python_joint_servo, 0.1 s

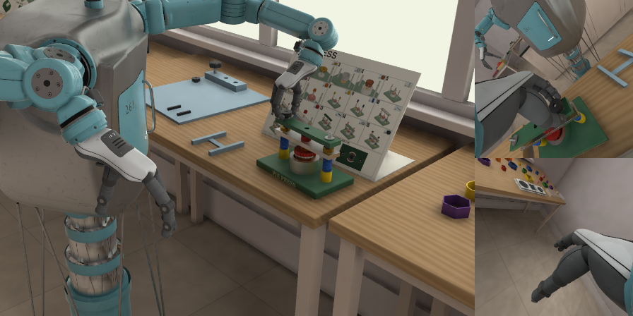R joints 73 135 -62 139 -89 52 -148, 270 -479 258, 0 0 -100, 96 -29 0, 96, tips 15 -12 123, 21 106 124, 4 106 125. L joints 102 41 -105 73 134 -89 -105, 472 234 154, -2 -1 -100, 67 74 -2, 32, tips 13 -21 124, 24 -67 126, 6 -70 127. Torso joints 320. Base. Camera 495 -1176 710, -9 89 -44, 99 11 1
right.servo_j([1.279, 2.357, -1.078, 2.429, -1.559, 0.907, -2.591])
right.gripper.move(0.096)
right.move_thumb(0.015, -0.012, 0.123)
right.move_index(0.021, 0.106, 0.124)
right.move_middle(0.004, 0.106, 0.125)
left.servo_j([1.772, 0.722, -1.833, 1.276, 2.345, -1.556, -1.836])
left.gripper.move(0.032)
left.move_thumb(0.013, -0.021, 0.124)
left.move_index(0.024, -0.067, 0.126)
left.move_middle(0.006, -0.070, 0.127)
torso.move(0.320)
base.move(0.000, 0.000, 0.000)

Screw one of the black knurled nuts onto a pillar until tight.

right.servo_j([1.278, 2.357, -1.079, 2.430, -1.561, 0.906, -2.590])
left.servo_j([1.794, 0.908, -1.841, 1.500, 2.334, -1.228, -1.414])
left.gripper.move(0.039)
left.move_thumb(0.014, -0.021, 0.124)
left.move_index(0.023, -0.074, 0.125)
left.move_middle(0.006, -0.073, 0.125)
